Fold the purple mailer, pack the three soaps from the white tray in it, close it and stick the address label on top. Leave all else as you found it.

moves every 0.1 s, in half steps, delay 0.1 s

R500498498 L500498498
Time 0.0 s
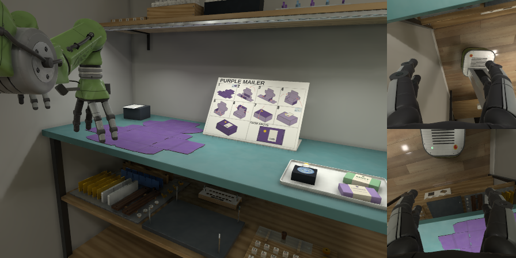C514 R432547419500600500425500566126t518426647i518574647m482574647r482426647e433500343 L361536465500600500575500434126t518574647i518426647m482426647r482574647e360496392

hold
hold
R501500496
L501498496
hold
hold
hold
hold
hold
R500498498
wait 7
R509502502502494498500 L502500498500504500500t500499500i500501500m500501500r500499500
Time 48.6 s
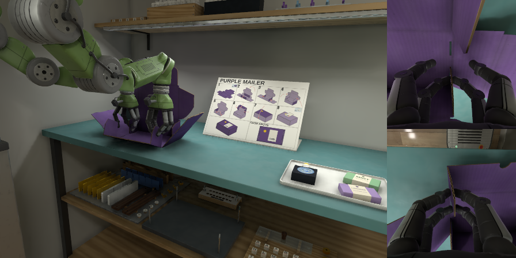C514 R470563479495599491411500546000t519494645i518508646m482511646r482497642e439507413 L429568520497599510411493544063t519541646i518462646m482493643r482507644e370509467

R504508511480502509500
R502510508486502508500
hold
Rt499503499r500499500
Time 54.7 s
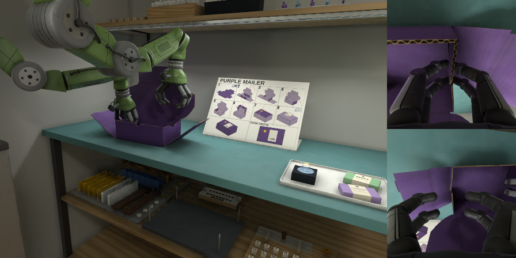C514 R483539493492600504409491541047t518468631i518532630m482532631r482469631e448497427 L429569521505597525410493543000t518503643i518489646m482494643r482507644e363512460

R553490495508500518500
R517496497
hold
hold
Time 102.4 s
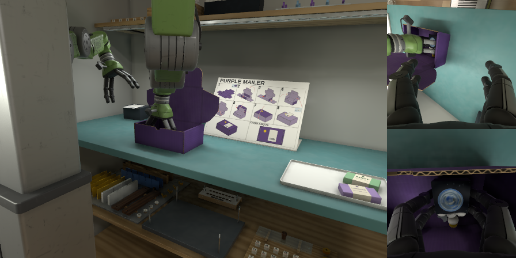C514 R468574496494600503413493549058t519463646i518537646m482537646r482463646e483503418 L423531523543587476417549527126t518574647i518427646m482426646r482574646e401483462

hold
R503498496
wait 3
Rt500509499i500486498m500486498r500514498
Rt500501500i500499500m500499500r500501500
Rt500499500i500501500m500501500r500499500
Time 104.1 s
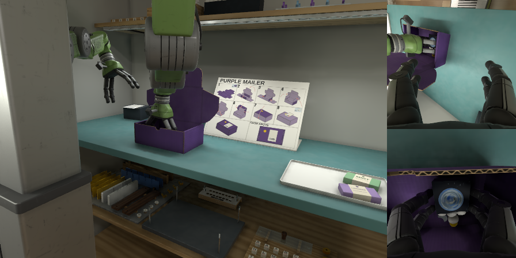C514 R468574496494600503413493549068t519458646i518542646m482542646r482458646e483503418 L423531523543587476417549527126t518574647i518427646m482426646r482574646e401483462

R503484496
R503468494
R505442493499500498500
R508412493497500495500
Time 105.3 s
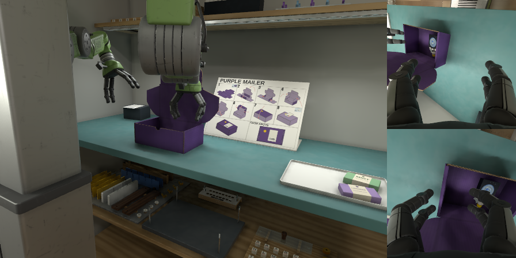C514 R500546479499600501403499524069t519458646i518542646m482542646r482458646e493498404 L423531523543587475417549527126t518574647i518427646m482426646r482574646e401483462

R622504431499468498500
R622504428497466499500
R623504430497466499500
R623504430499468498500
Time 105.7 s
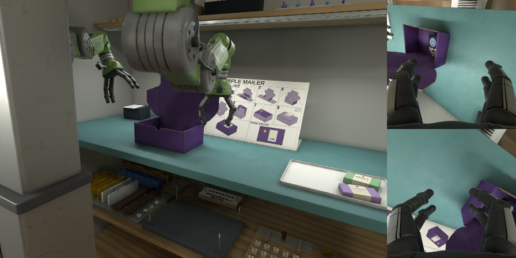C514 R526547464499600500400499499069t519458646i518542646m482542646r482458646e501502394 L423531523544587475417549527126t518574647i518427646m482426646r482574646e401483462

R623502430499468498500
R622504428499468498500
R623502430499468498500
R623502430499466498500
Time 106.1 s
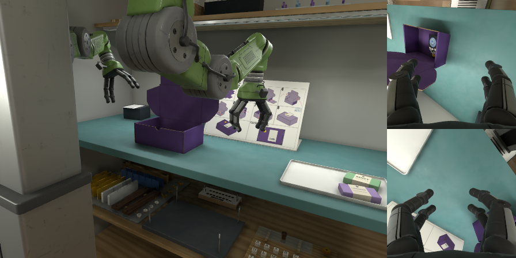C514 R553548450499600500403499475069t519458646i518542646m482542646r482458646e508505390 L423531523544587476417549527126t518574647i518427646m482426646r482574646e401483462

R623502430499466498500
R623504430501468497500
R623504430501468497500
R622502428499468498500
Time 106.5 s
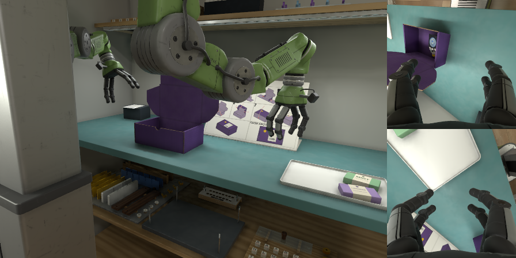C514 R579549436499600500412499452069t519458646i518542646m482542646r482458646e520506389 L423531523543587476417549527126t518574647i518427646m482426646r482574646e401483462

R622502428499468498500
R622502431501466497500
R616510434501470497500
R603524439501476497500
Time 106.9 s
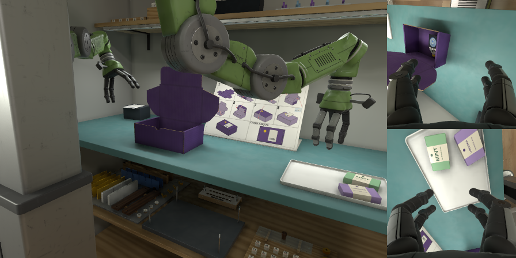C514 R606549421499600500426499432069t519458646i518542646m482542646r482458646e537504388 L423531523543587476417549527126t518574647i518427646m482426646r482574646e401483462

R586542448500484496500
R566560462
R541554475
R516526487
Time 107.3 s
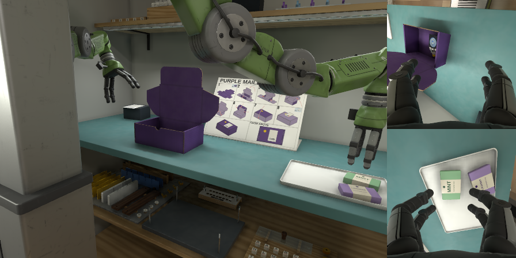C514 R623560411499600500433499426069t519458646i518542646m482542646r482458646e550501386 L423531523543587476417549527126t518574647i518427646m482426646r482574646e401483462

Re503510501
R497498499
hold
R499498498500498500500
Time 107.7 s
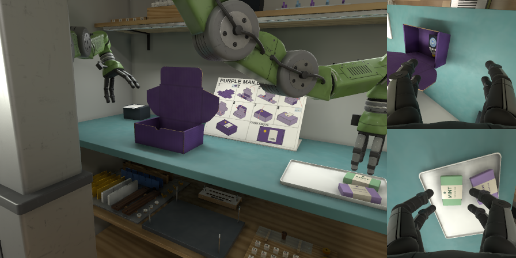C514 R624562411500600500433500426069t519458646i518542646m482542646r482458646e551501385 L423531523543587476417549527126t518574647i518427646m482426646r482574646e401483462

hold
R499498498500500500500
hold
R497502499t500503500i500497500m500497500r500503500
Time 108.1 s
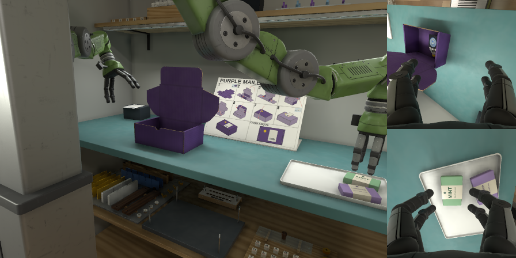C514 R624562411500600500434500425069t519458646i518542646m482542646r482458646e551501385 L423531523543587476417549527126t518574647i518427646m482426646r482574646e401483462

R497520499t500505500i500493500m500493500r500507500
R497540499500502500500t500502500i500498500m500498500r500502500
R497546499t500506500i500492500m500492500r500508500
R498540501t500499500i500501500m500502500r500498500
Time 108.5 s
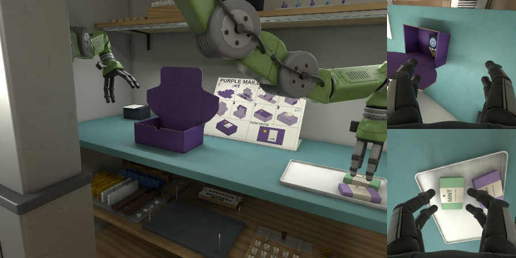C514 R624569411499600500433499426060t519462647i518538647m482538646r482462646e552502386 L423531523543587476417549527126t518574647i518427646m482426646r482574646e401483462

R500528500r500498500
R497516499
R496506497m500502500
R496500497
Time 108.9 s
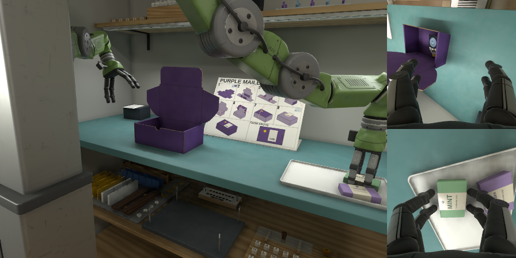C514 R624574411500600500433500426062t519461646i518539646m482539646r482461646e552502386 L423531523543587476417549527126t518574647i518427646m482426646r482574646e401483462

Ri500501500
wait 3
R496498500
R496496500
hold
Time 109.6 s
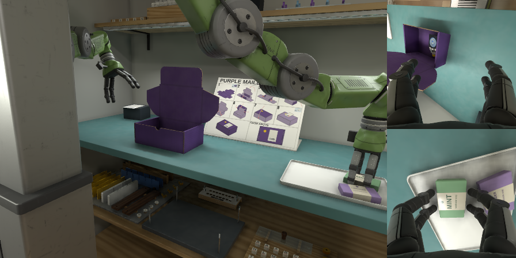C514 R624574411500600500433500426063t519461646i518539646m482539646r482461646e552503386 L423531523543587476417549527126t518574647i518427646m482426646r482574646e401483462

hold
hold
Rt500506500i500494500m500494500r500506500e500506500
Rt500511500i500489500m500489500r500511500
Rt500512500i500488500m500488500r500512500
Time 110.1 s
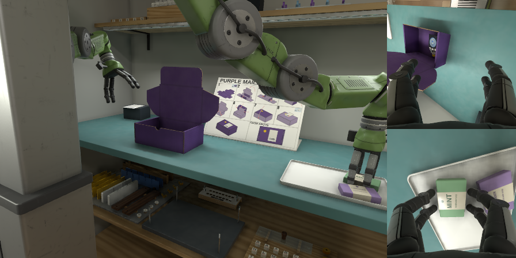C514 R624574411500600500433500426058t519463647i518537647m482537646r482463646e551503386 L423531523543587476417549527126t518574647i518427646m482426646r482574646e401484462

Rt500501500i500498500m500498500r500502500
Rt500507498i500488498m500489498r500510498
Rt500514496i500478494m500478494r500520494
Rt500519495i500473492m500473492r500526492
R497498499t500518495
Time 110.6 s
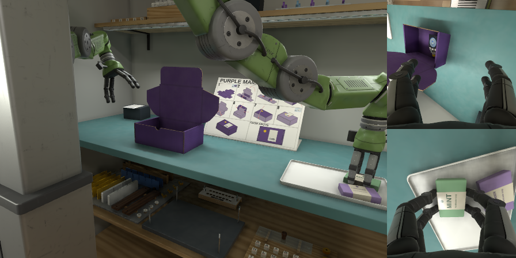C514 R624574411500600500433500426049t519468646i518533647m482532646r482468646e551504386 L423531523543587476417549527126t518574647i518427646m482426646r482574646e401484462

R497496499
R497494499
R497468499
R497428499
R485404506500504500500
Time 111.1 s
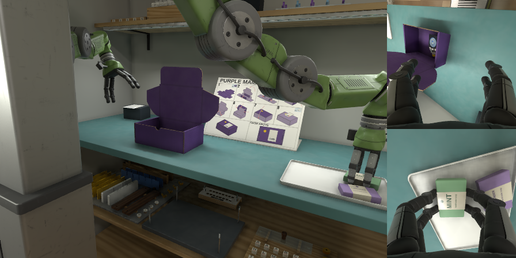C514 R624571411500600500433500426049t519468646i518532646m482532646r482468646e551504386 L423531523543587476417549527126t518574647i518427646m482426646r482574646e401484462

R460404519500514500500
R431426540500524500500e459510513
R404460558501534502500e442524518
R386484567499540503500
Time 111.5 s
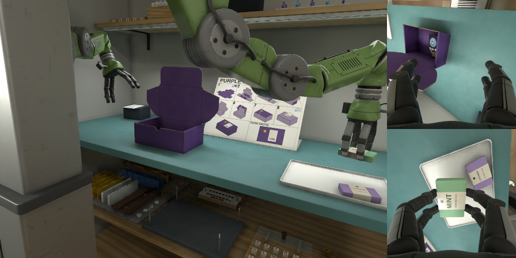C514 R616553416501600500426501433049t519468646i518533646m482532646r482468646e545504387 L423531523543587476417549527126t518574647i518427646m482426646r482574646e401484462

R381490570499542503500
R381492570501542502500
R384492571501542502500
R383490569500542504500
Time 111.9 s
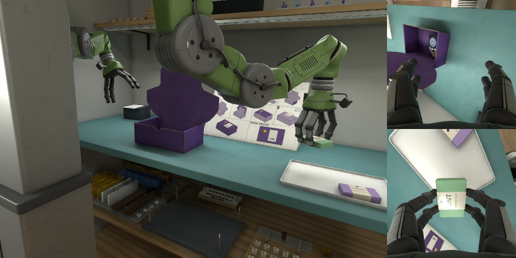C514 R592550431501600500409501458049t519468646i518532646m482532646r482468646e529509390 L423531523543587476417549527126t518574647i518427646m482426646r482574646e401483462

R383490569500544504500
R383492569501544502500
R381492570501542502500
R381492570501542502500
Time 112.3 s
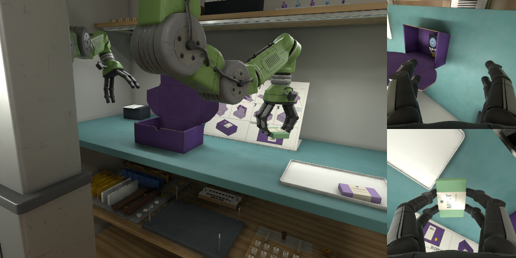C514 R567548446501600500401501490048t519468646i518532646m482532646r482468646e516507391 L423531523543587476417549527126t518574647i518427646m482426646r482574646e401483462

R384492571501542502500
R383492569501542502500e468486529
R383490569502544504500
R383490569502542504500
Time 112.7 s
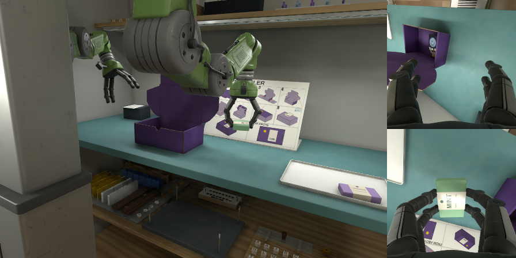C514 R541547462501600500402502521048t519468646i518532646m482532646r482468646e506504395 L423531523543587476417549527126t518574647i518427646m482426646r482574646e401483462

R383490569501538502500
R382494567501528502500
R382496567501516502500
R383498565
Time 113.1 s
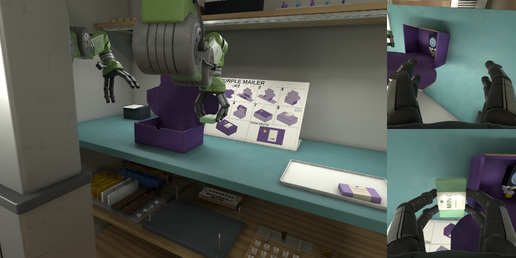C514 R516545477501600500412501547048t519468646i518532646m482532646r482468646e499499403 L423531523543587476417549527126t518574647i518427646m482426646r482574646e401483462

R384502564501502502500
R404524553
R438560532501500497500
R472586511500500496500
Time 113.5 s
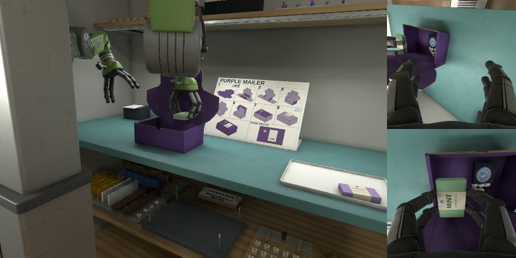C514 R492547491501600499413501549048t519468646i518532646m482532646r482468646e491495414 L423531524543587476417549527126t518574647i518427646m482426646r482574646e401483462

R496596500500500496500
R504586495501500497500
R506566494e501532502 Le500498504
R503542496
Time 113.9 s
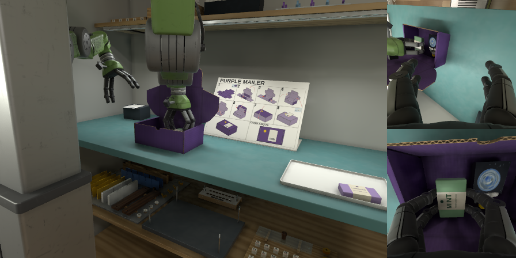C514 R489567492504600497413505550048t519468646i518532646m482532646r482468646e489501416 L423531523543587476417549527126t518574647i518427646m482426646r482574646e401483461

R501524497
R501512497
hold
R500508496499500498500
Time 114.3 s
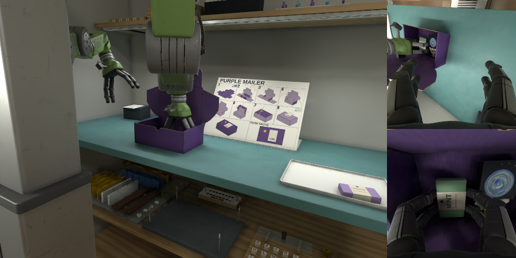C514 R489572492504600498413504549048t519468646i518532646m482532646r482468646e489504416 L423531523543587476417549527126t518574647i518427646m482426646r482574646e401483462

R500508496
hold
R500508496501500502500
R498508501506502511500
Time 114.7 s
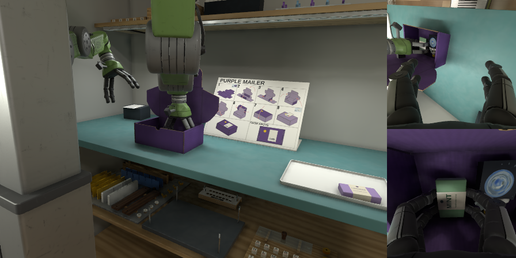C514 R489572493503600499413504549048t519468646i518532646m482532646r482468646e489504416 L423531523543587476417549527126t518574647i518427646m482426646r482574646e401483462

R498506501509502511500
hold
R501502497500500500500
R499500498
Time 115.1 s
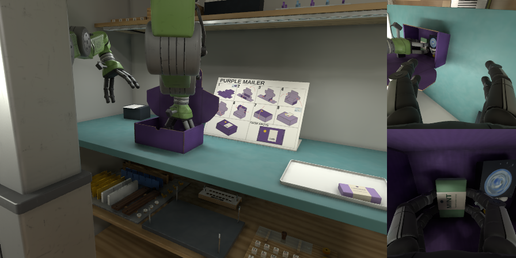C514 R488573493496600503413495550048t519468646i518532646m482532646r482468646e491506414 L423531523543587476417549527126t518574647i518427646m482426646r482574646e401483462

hold
Rt500509498i500487497m500487497r500513497
Rt500501500i500500501m500499500r500501500
Rt500499500i500501500m500501500r500499500
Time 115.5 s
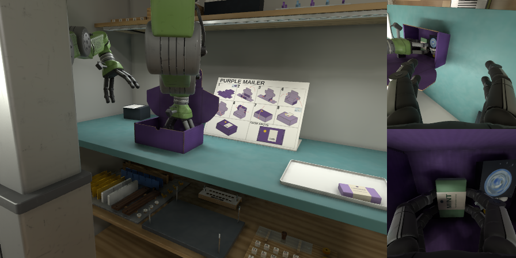C514 R488573493496600502413496550050t519467646i518533646m482533646r482467646e491506414 L423531523543587476417549527126t518574647i518427646m482426646r482574646e401483462

Rt500499500i500502500m500502500r500499500
Rt500498500i500502500m500502500r500498500
R501500497t500498500i500503500m500502500r500498500
Rt500495500i500506500m500504500r500495500
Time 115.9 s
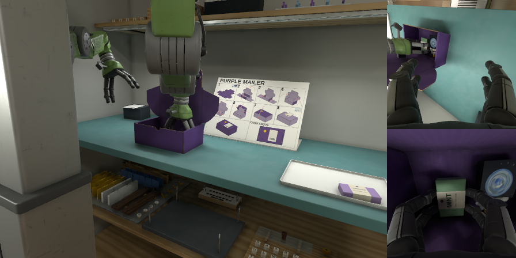C514 R488573493496600502413496550054t519465647i518534647m482535646r482465646e491506414 L423531523543587476417549527126t518574647i518427646m482426646r482574646e401483462

Ri500507500m500504500r500496500
Rt500497500i500507500
hold
hold
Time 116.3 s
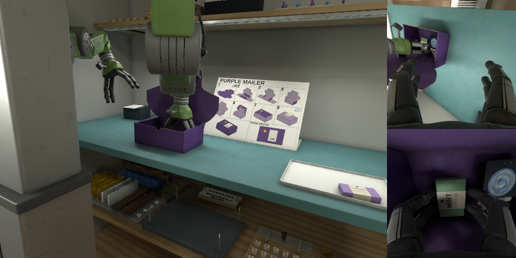C514 R488574493497600502413496550063t519461647i518540647m482538646r482461646e491506414 L423531523543587476417549527126t518574647i518427646m482426646r482574646e401483462

R501494497
R499484498
R496468497i500499500
R495442498i500498500
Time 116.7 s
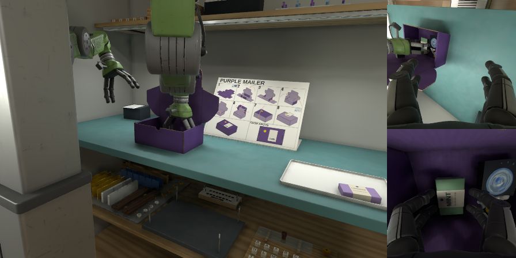C514 R488572493497600502413496550065t519461647i518542647m482539646r482461646e491506414 L423531523543587476417549527126t518574647i518427646m482426646r482574646e401483462

R494410501498500496500
R506398494495500496500i500498500
R528400480495500496500
R559426458
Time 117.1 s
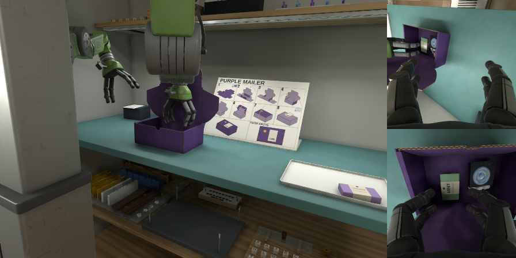C514 R490550492499600501413499550063t519461647i518540647m482539646r482461646e491497414 L423532524544587475417549527126t518574647i518427646m482426646r482574646e401483462

R593462437
R615490423
R619498418
R618500419
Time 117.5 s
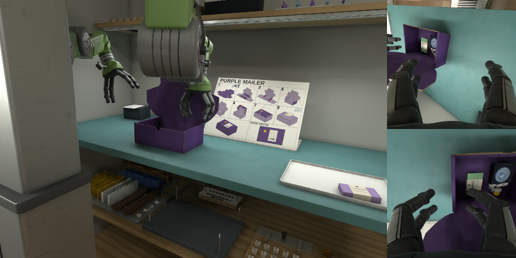C514 R509545480499600501413499550063t519461647i518539647m482539646r482461646e496497406 L423531523544587475417549527126t518574647i518427646m482426646r482574646e401483462

R619500421
R619500421
R619500418
R619498418
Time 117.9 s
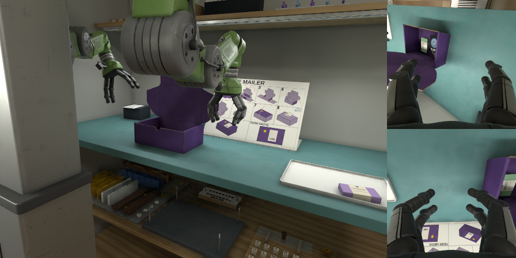C514 R538545461499600501413499550063t519461647i518539647m482539646r482461646e505500393 L423531523544587475417549527126t518574647i518427646m482426646r482574646e401483462

R619500418
R617500418499506498500
R613502415499518498500
R601502417499534498500
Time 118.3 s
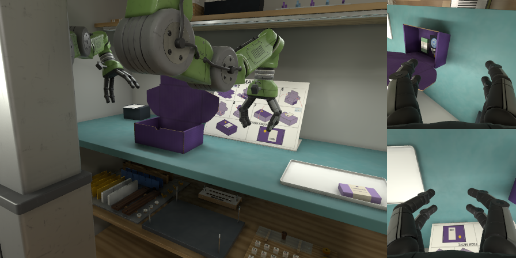C514 R560545446499600501415499553063t519461647i518539647m482539646r482461646e510501389 L423531523543587476417549527126t518574647i518427646m482426646r482574646e401483462

R579504424499548498500
R563506431499554498500
R557506434499556498500
R557504437499558498500
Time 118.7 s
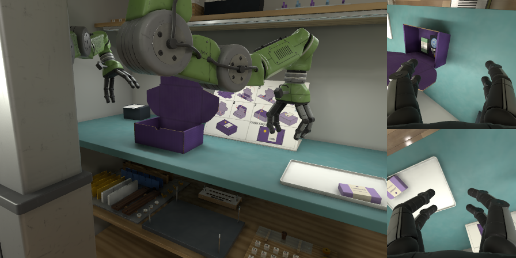C514 R577546430499600501439499579063t519461647i518539647m482539646r482461646e516500385 L423531523543587476417549527126t518574647i518427646m482426646r482574646e401483462

R555506438499558498500
R553506439499556498500
R554506436499556498500
R555504438500556500500
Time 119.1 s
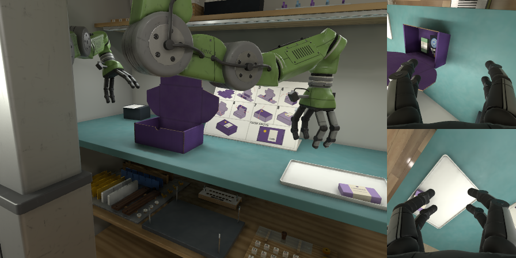C514 R590548416500600501484499599063t519461647i518539647m482539646r482461646e522498381 L423531523543587476417549527126t518574647i518427646m482426646r482574646e401483462

R555506438500556500500
R555514438499554498500
R557528434499550498500
R554546436499536498500
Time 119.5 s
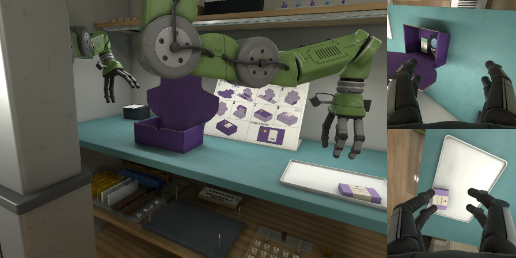C514 R601550404500600500520500598063t519461647i518539647m482539646r482461646e528497379 L423531523543587476417549527126t518574647i518427646m482426646r482574646e401483462

R546562447499518498500
R531554465
R512528484
hold
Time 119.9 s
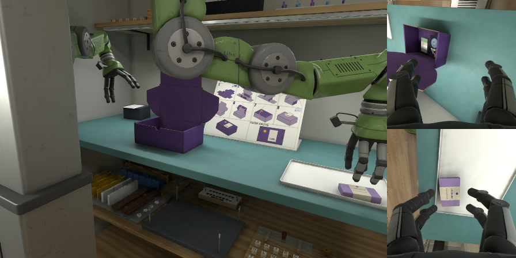C514 R610562394499600500533500594063t519461647i518539647m482539646r482461646e535500376 L423531523543587476417549527126t518574647i518427646m482426646r482574646e401483462

hold
hold
R497498499
R499502498t500501500i500499500m500499500r500501500e501490502
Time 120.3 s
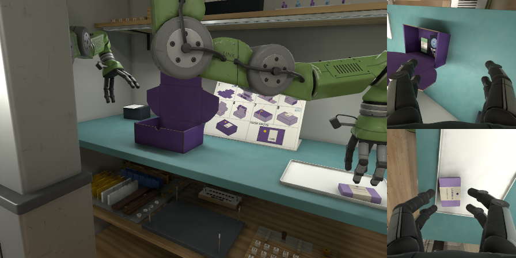C514 R610562394500600500532500595063t519461647i518539647m482539646r482461646e535500376 L423531523543587476417549527126t518574647i518427646m482426646r482574646e401483462

R501522497
R503542496
R501544497
R499532498
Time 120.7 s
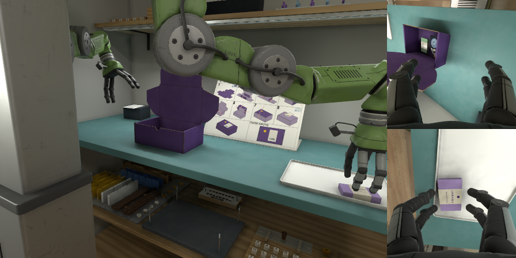C514 R611569394500600500532500595061t519461647i518539647m482538646r482462646e536501376 L423531523543587476417549527126t518574647i518427646m482426646r482574646e401483462

R497520499
R499510498
R500504504
R501500511
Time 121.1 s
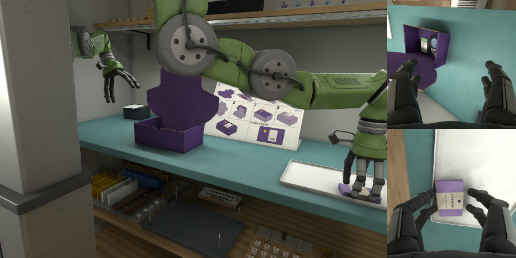C514 R611572394500600500532500595061t519461647i518539647m482538646r482462646e536502376 L423531523543587476417549527126t518574647i518427646m482426646r482574646e401483462

R503500514
R503502514
R501504506
R500506500
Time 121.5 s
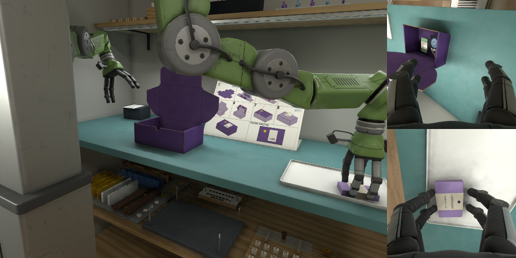C514 R611573397500600500532500595061t519461647i518539647m482538646r482462646e537502377 L423531523543587476417549527126t518574647i518427646m482426646r482574646e401483462

R498504496
hold
hold
hold
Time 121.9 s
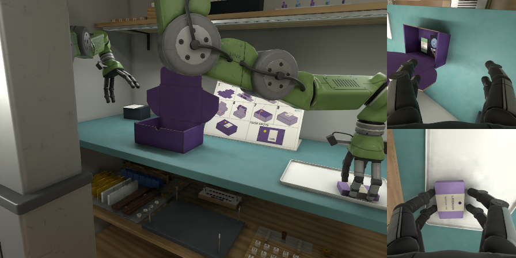C514 R611574397500600500532500595061t519461647i518539647m482538646r482462646e537502377 L423531523543587476417549527126t518574647i518427646m482426646r482574646e401483462

Rt500503500i500497500m500497500r500503500
Rt500508500i500492500m500492500r500508500
Rt500512500i500488500m500488500r500512500
Rt500505500i500496500m500496500r500504500
Rt500506498i500490498m500490498r500510498
